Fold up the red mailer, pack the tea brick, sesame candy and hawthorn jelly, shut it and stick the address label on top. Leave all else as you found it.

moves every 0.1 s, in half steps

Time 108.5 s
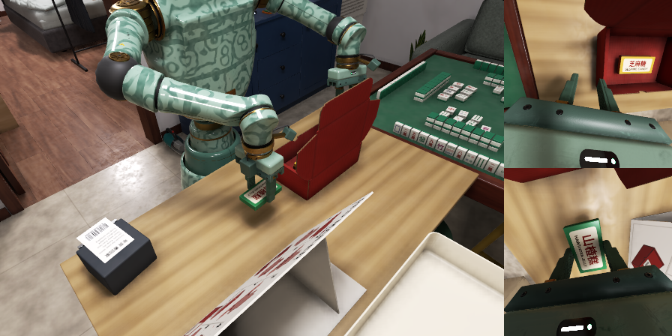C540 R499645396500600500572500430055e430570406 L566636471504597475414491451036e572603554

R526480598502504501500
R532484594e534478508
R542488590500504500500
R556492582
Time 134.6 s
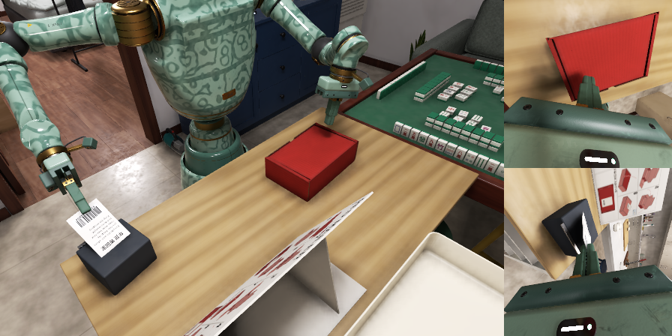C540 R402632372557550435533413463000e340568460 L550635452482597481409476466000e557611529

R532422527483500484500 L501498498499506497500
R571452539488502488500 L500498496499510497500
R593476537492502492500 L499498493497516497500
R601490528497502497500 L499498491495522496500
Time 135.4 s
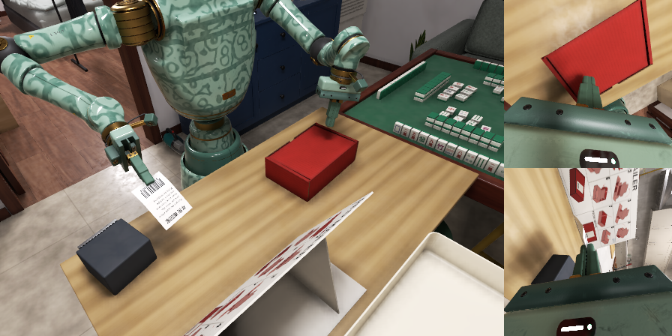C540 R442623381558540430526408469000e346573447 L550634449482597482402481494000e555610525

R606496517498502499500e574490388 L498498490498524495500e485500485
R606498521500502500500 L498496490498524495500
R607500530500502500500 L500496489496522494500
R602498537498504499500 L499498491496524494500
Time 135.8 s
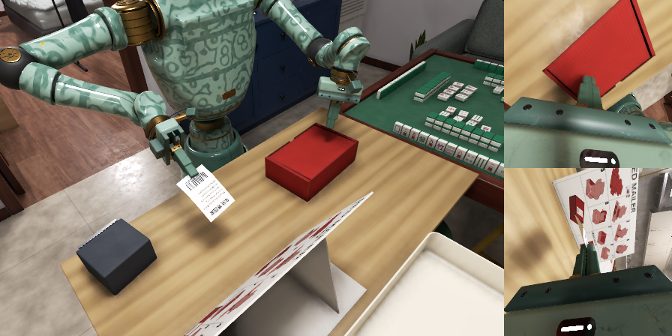C540 R465623387557540428525408469000e365571423 L549634446483597484402485513000e552609522

R598498546 L498496490495524496500
R596498551500502500500 L499496491497522497500
R591498558500504500500 L499496491498522495500
R588498565498504499500e633524463 L498496488496524494500
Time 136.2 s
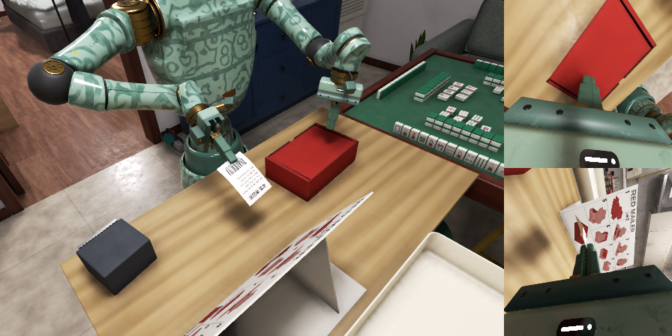C540 R486623399555539427523408468000e393573409 L549633444484597484405489531000e551608519

R581498571e629530478 L498496488496524494500
R576500578498502499500e625540492 L499498491496524494500
R569504583e620554509 L499496491495524496500
R563508587498502499500e610566523 L499496491497522497500
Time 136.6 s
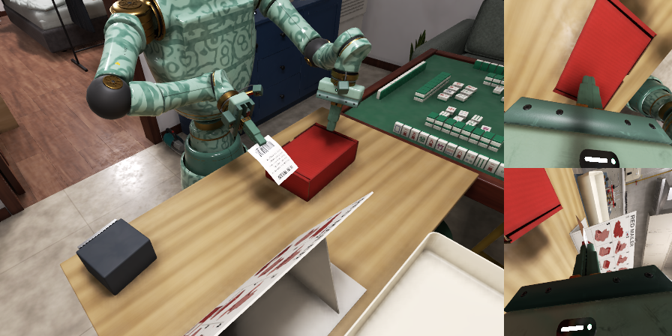C540 R503624416555538426522408469000e420582406 L549632441484598485413493548000e549607516

R556514589498504499500e602578537 L498496490498522495500
R554518588e592582550 L498496488496524494500
R567520574500502500500e588564554 L498496488495524496500
R581520556498502499500e588538554 L499496491495522496500
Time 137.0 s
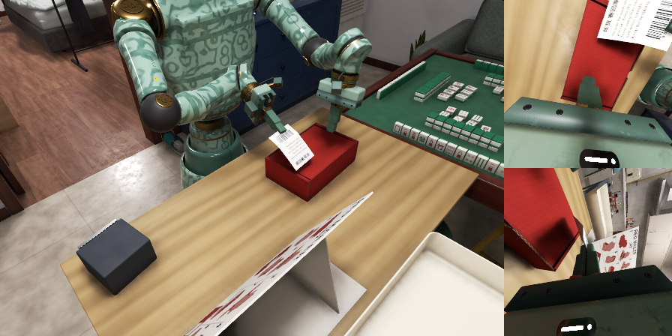C540 R517628434553538424522408468000e442599417 L549632439485598485423498563000e547606514

R572516539498502499500e572518546 L499498493497518497500
R551510528e548506531 L498498495499512497500
R525504513 L499498497499506497500
R506500502
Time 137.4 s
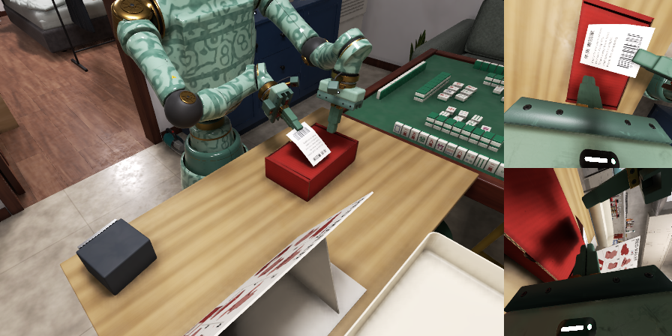C540 R527630439552538423521407469000e453602424 L549632438485598485428500570000e546605513

hold
hold
R500508500
R500520500 L496500498
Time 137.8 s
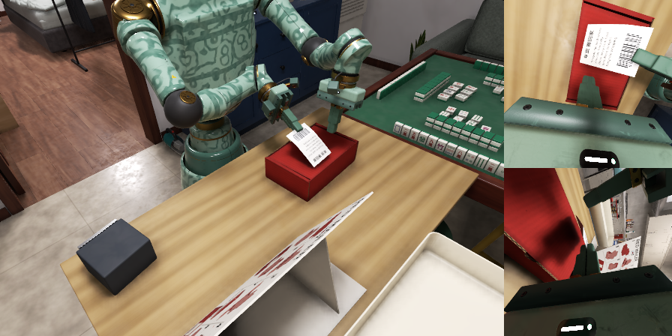C540 R527632439552538423521407469000e453602424 L549632438486598485428500569000e546605513

R497530503 L488504488
R493536506 L477510477
R490540509 L462518462
R486538512e501516509 L454528455
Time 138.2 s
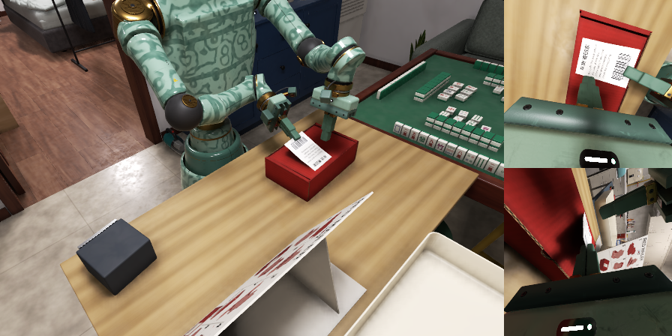C540 R525640440552537423521407469000e453605426 L542635432485598486428499569000e542604509

R489530511e501510507 L458542456
R493522506 L467552464
R497510503 L482544481
L493528495
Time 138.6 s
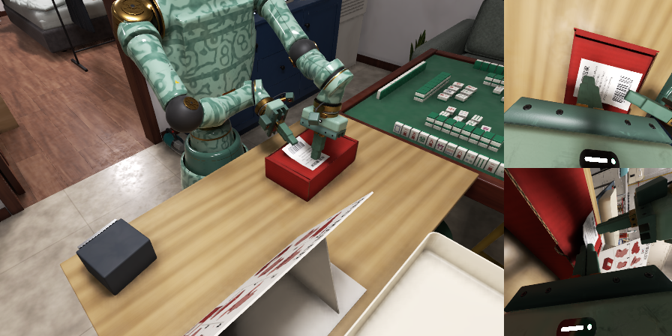C540 R524644441552537423521407469000e453607427 L537645425485598486428499569000e535603504

L498520499498500499500
L500518500
L499514502
hold
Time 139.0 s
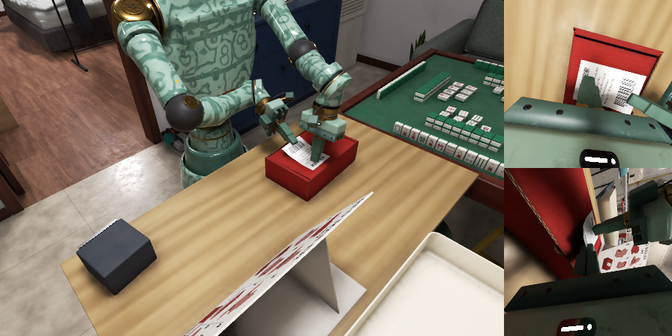C540 R524644441552537423521407469000e453606427 L536647425486598485428501570000e535604505

hold
R500500500501500498512
hold
hold
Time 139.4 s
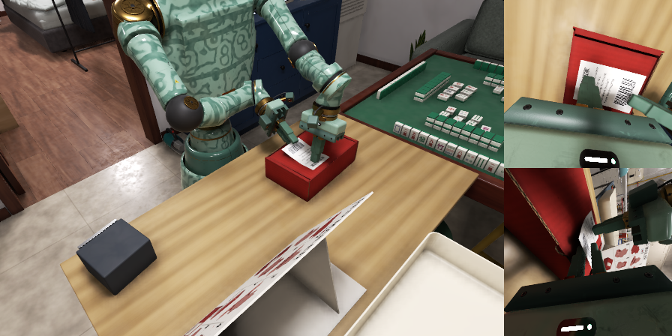C540 R524644441552537423521407469012e453607427 L536647425486598485428501570000e535604505

R500500500
R494496508
R484488523
R474484521503494503504
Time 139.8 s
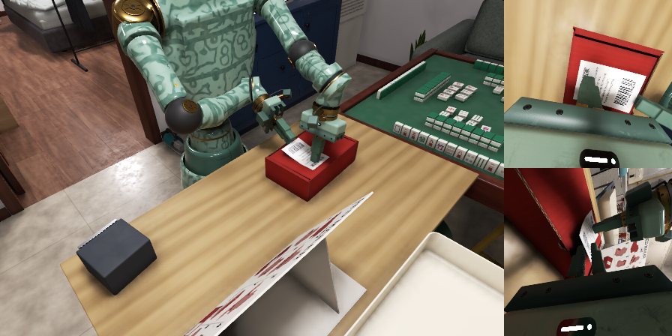C540 R521643445553538424521407469014e452609428 L536647425486598485428501570000e535604505

R466484503509484508500
R461484484512476512504e466428436 L500502500
R459484474516474513500e459406428 L500484500
R459484459519480517506e443402435 L490470509500500500510
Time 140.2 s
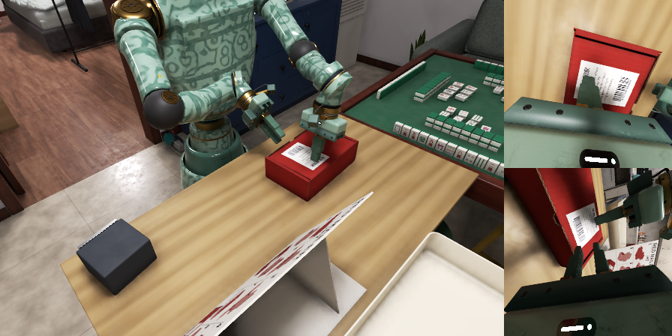C540 R513639441561550438535414464026e444597416 L536645425486598485428500570000e535604504

R458482439520490519500e428402444 L476468525500500500509
R458482426521496522506e417406454 L466478534500500500516
R458484419523498523500e409418468 L463490536
R461484418523500523505e409430479 L466506534502500501521
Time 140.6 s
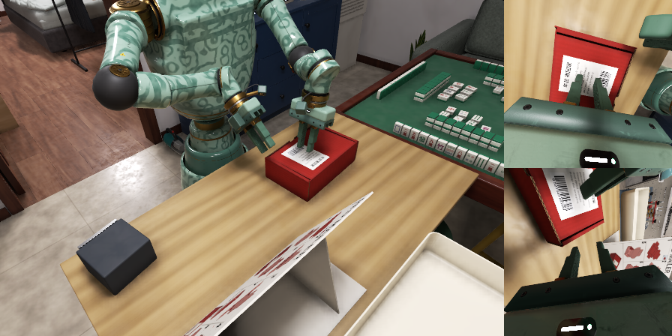C540 R503636424552569450550428452037e426577406 L529641432486598484428501569031e535610509

R461482418521500522500e415440490 L471522527
R464482431517500520503 L481528518
R471486446515500515500 L492524508
R484492467509500508500 L499520502
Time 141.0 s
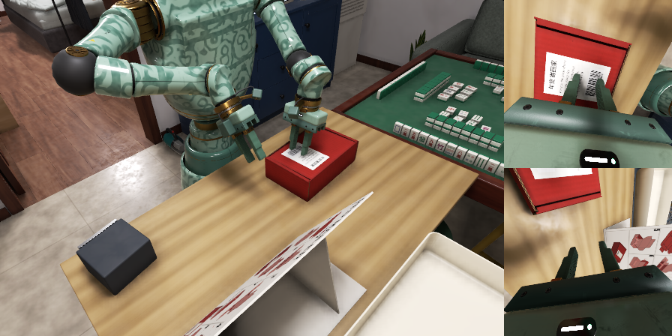C540 R496633410543581460558441444040e410567405 L526646435486598485428500569030e534615512

R495496487 L499518502e490510504
R499500497501502503500 L499514502
hold
R500500500500500500500
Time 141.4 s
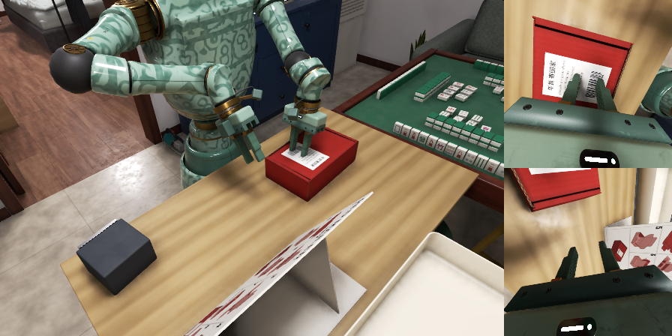C540 R496633409541582460559443443040e409566405 L526647435487598484428501569030e533616512

hold
R500500500 L499512502501500503500
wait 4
R501500498
hold
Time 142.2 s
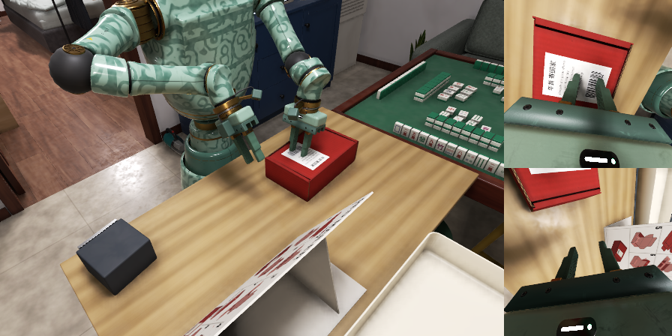C540 R496633409542582460559443443040e409566405 L526647435486598484428501569030e533616513

hold
L499492502
L502470505502500501509
L515442517
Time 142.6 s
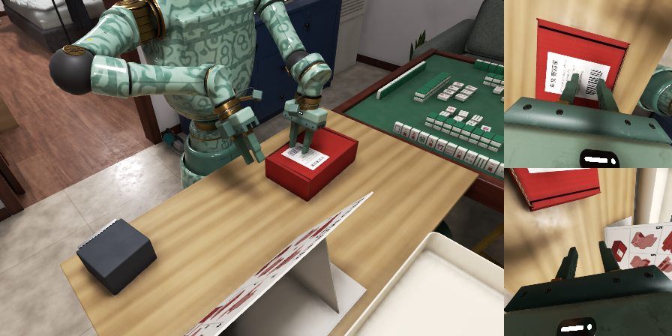C540 R496633409541582460559443443040e409566405 L527643436486598485428501569039e534615512

L530432532501500503514e552476511
R501500503 L543442547e580470532
L552458557499500502508e590470549
L558468564498500504500
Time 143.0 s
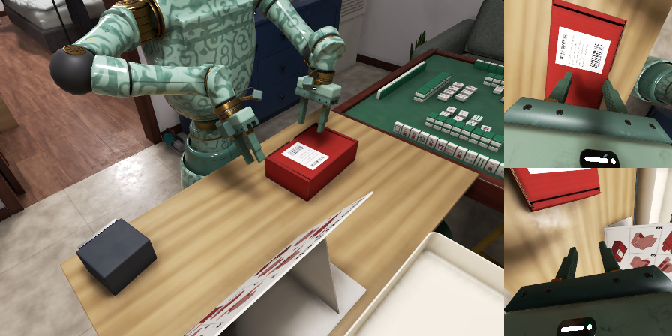C540 R496633409542582460559443443040e409566405 L537631446485598483428501569057e549610519

L560472564498500506509
L560474562e566476565
L557476561498500504504
L546480550
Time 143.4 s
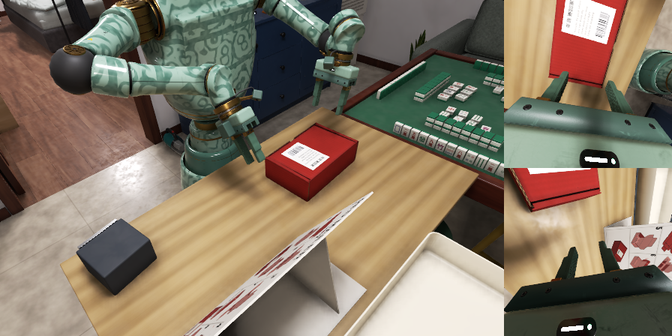C540 R496633409542582460559443443040e409566405 L550626460483597481428501569070e563606533

L533484536
L518490519
hold
L499500502
